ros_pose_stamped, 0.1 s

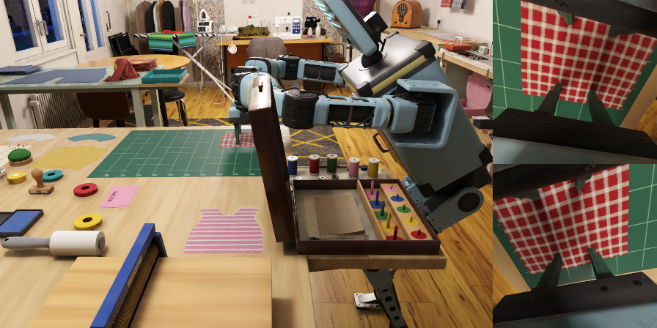R 573 -91 16, 0 -2 -100, 100 -3 0, 50. L 576 19 15, 0 -1 -100, -100 4 0, 50. Base. Camera 530 1404 523, 3 -92 -40, -100 -2 -3
right_pose: {position: {x: 0.5730, y: -0.0907, z: 0.0161}, orientation: {x: 0.718, y: 0.696, z: -0.006, w: 0.006}}
right_gripper: {position: 0.0503}
left_pose: {position: {x: 0.5764, y: 0.0189, z: 0.0151}, orientation: {x: 0.694, y: -0.720, z: 0.003, w: 0.006}}
left_gripper: {position: 0.0499}
base: {forward: 0.0000, left: 0.0000, turn_left: 0.000}

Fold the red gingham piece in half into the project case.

right_pose: {position: {x: 0.5730, y: -0.0907, z: 0.0120}, orientation: {x: 0.718, y: 0.696, z: -0.006, w: 0.006}}
left_pose: {position: {x: 0.5764, y: 0.0189, z: 0.0111}, orientation: {x: 0.694, y: -0.720, z: 0.003, w: 0.006}}
base: {forward: -0.0001, left: 0.0001, turn_left: 0.000}
